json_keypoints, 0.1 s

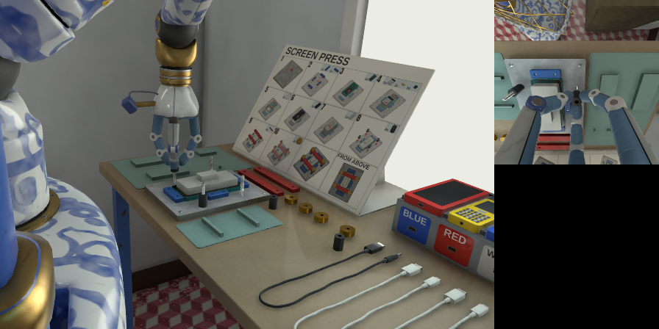R 363 -272 60, 0 1 -100, 97 -26 0, 11, tips 0 -14 146, 12 7 146, -12 7 147. Base. Camera -441 -117 359, 88 -33 -35, -33 -94 6
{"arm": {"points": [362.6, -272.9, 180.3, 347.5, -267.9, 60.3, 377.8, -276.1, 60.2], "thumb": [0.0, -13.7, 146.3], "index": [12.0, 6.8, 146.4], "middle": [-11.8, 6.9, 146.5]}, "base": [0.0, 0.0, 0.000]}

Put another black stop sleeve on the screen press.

{"arm": {"points": [362.5, -272.8, 161.8, 353.0, -269.3, 41.9, 372.3, -274.6, 41.8], "thumb": [0.0, -9.4, 144.1], "index": [6.5, 3.7, 143.6], "middle": [-6.8, 4.1, 143.9]}}
